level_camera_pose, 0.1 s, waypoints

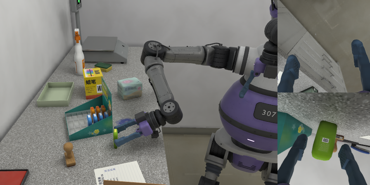R -58 556 708, -89 45 -8, 9 0 -100, 63. L 399 367 673, 0 100 0, 92 0 -40, 100. Camera 607, 1 47 88, 100 -2 0
R485639427411545492509500400063 L600592418500600500592500460100

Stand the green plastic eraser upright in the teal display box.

R485639427411545492509500400086
